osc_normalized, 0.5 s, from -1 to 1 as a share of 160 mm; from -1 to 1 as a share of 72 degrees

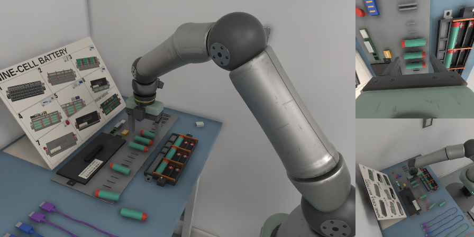R 562 -190 847, 0 0 -100, -100 0 0, 81. Camera 229 459 1379, 27 -80 -54, -93 -37 8

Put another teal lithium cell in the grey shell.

[0.004, 0.000, -0.093, 0.000, 0.000, 0.003, -0.47]
